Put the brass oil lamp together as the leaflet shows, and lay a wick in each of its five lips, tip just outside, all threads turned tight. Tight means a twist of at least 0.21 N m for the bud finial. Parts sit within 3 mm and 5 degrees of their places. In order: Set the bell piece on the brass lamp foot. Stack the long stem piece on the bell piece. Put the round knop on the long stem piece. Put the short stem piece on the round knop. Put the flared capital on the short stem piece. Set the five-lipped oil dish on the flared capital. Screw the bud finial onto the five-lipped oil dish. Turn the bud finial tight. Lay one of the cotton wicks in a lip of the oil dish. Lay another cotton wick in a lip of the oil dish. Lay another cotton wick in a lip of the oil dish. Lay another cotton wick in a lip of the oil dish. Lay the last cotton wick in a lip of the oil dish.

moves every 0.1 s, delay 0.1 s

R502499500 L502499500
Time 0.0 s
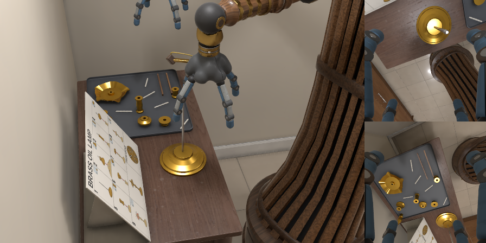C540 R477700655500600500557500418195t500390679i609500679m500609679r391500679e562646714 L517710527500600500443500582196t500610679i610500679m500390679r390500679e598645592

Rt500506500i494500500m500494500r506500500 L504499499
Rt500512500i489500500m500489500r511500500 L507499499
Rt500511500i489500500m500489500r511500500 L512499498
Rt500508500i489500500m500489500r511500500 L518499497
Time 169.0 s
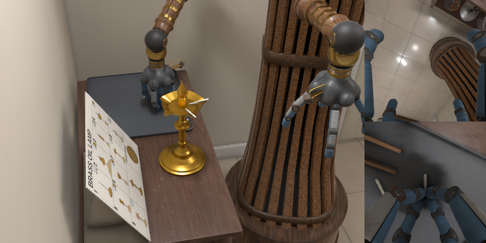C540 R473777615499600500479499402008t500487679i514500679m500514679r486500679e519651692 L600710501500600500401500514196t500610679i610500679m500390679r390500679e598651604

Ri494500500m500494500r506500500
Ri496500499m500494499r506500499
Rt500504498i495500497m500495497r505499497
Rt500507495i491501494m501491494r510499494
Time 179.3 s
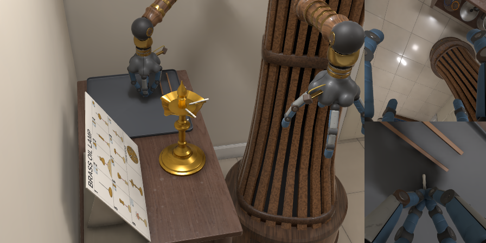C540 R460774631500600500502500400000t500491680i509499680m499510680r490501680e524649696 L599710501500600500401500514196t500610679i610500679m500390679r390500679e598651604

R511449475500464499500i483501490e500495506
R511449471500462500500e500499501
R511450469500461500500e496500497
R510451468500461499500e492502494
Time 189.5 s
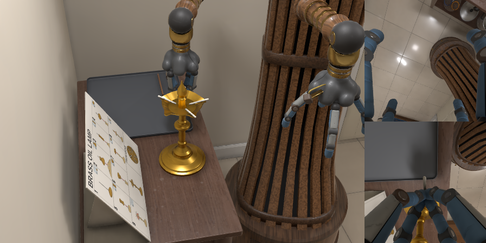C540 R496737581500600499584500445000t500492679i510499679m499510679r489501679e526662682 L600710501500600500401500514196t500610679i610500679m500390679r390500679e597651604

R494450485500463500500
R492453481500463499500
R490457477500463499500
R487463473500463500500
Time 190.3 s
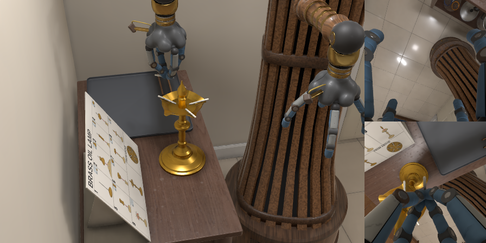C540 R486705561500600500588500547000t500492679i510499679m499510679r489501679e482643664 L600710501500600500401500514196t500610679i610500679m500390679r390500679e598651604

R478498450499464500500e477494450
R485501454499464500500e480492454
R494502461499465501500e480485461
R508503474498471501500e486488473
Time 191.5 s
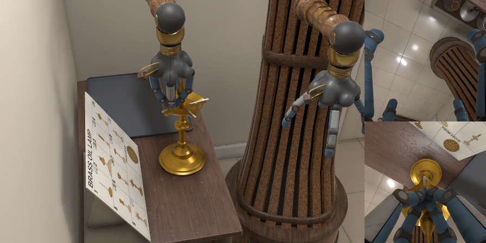C540 R490712532500600500502500600000t500492679i510499679m499510679r489501679e469640634 L600710501500600500401500514196t500610679i610500679m500390679r390500679e598651604

hold
R503501503
R503504503
R502505502
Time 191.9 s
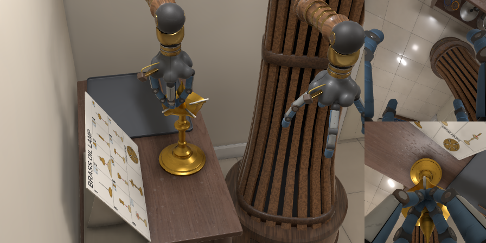C540 R491713533501600500502500600000t500492679i510499679m499510679r489501679e470640634 L600710501500600500401500514196t500610679i610500679m500390679r390500679e598651604

R501504501
R501502501
hold
hold
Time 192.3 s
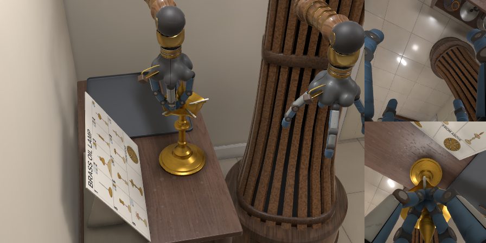C540 R491715533501600500502500600000t500492679i510499679m499510679r489501679e470640635 L600710501500600500401500514196t500610679i610500679m500390679r390500679e598651604

Rm501485491r516499491
Rt500503497i493501494m501493494r508499494
Rt500489500i508501498m501508498r493499498
R501497501t500483501i520501501m501520501r482499500
R500490499i519501501m501519501
R495484498t500488501
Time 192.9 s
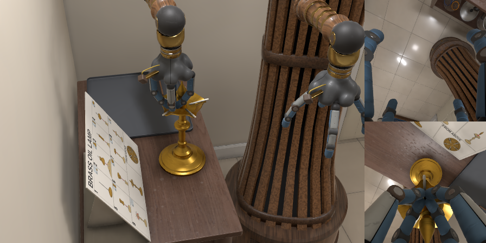C540 R491715533501600500502500600014t500483678i516500677m500517677r483501677e470640635 L600710501500600500401500514196t500610679i610500679m500390679r390500679e598651604

R483487495500503500500
R471493493500507500500t500496499
R465497493500512501500e499500496
R466496494499517501500
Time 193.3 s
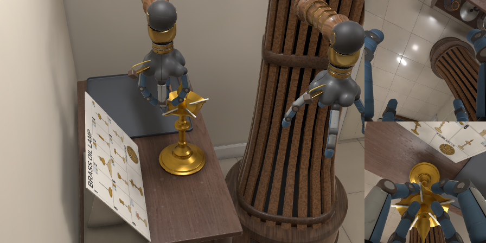C540 R483710530501600500507500600039t500471679i530500678m500530679r471500679e468637633 L600710501500600500401500514196t500610679i610500679m500390679r390500679e598651604

R476486498499523501500
R487476505500528501500
R499473519500528501500
R505476534500526501500e514511528
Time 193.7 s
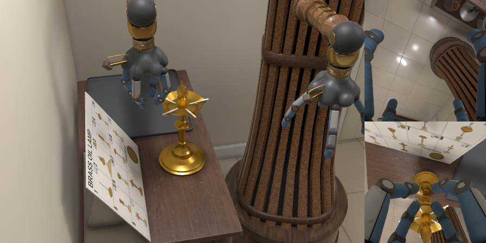C540 R471704529500600500540500592040t500470678i530500679m500530679r471500679e469639633 L599710501500600500401500514196t500610679i610500679m500390679r390500679e598651604

R509481550500522500500e520513542
R512486560500518500500e524510551
R513490563501515500500r499500500e521499556
R513493563501512500500e522493556
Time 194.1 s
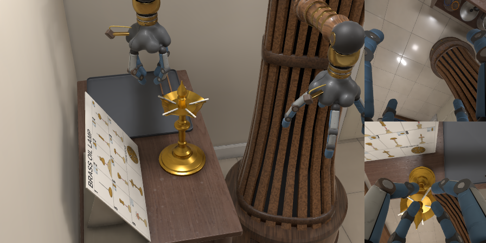C540 R473697545500600499567501574040t500470678i530500679m500530679r471500679e477644652 L600710501500600500401500514196t500610679i610500679m500390679r390500679e598652605

R513495561501510499500
R512496557501509499500
R505497545502506499500
R498498532502503499500
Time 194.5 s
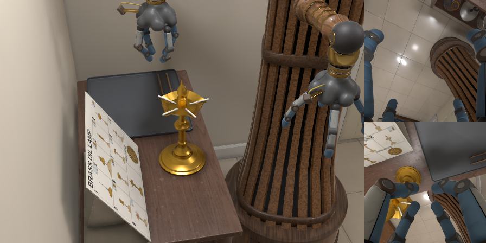C540 R478693575499600499581502559040t500470678i530500679m500530679r470500679e489641678 L600710501500600500401500514196t500610679i610500679m500390679r390500679e597651604

R497499517
hold
R501500501
hold
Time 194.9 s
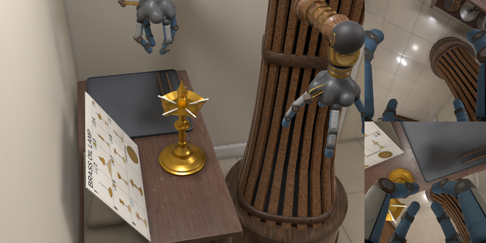C540 R477693583500600500582500557040t500470678i530500679m500530679r470500679e493639685 L600710501500600500401500514196t500610679i610500679m500390679r390500679e597651604

hold
hold
hold
hold
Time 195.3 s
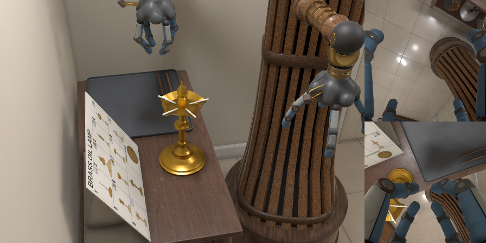C540 R477693583500600500582500557040t500470678i530500679m500530679r470500679e493639685 L600710501500600500401500514196t500610679i610500679m500390679r390500679e598651604

hold
hold
hold
hold
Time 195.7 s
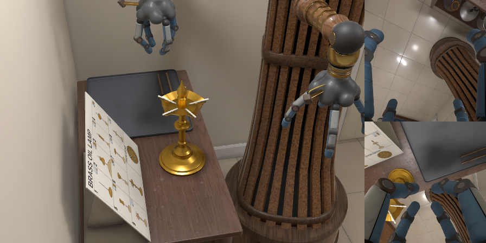C540 R477693583500600500582500557040t500470678i530500679m500530679r470500679e493639685 L600710501500600500401500514196t500610679i610500679m500390679r390500679e597651604

hold
hold
hold
hold
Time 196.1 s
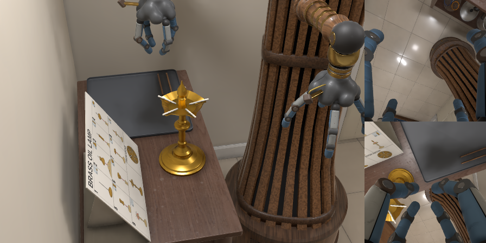C540 R477693583500600500582500557040t500470678i530500679m500530679r470500679e493639685 L600710501500600500401500514196t500610679i610500679m500390679r390500679e597651604

done
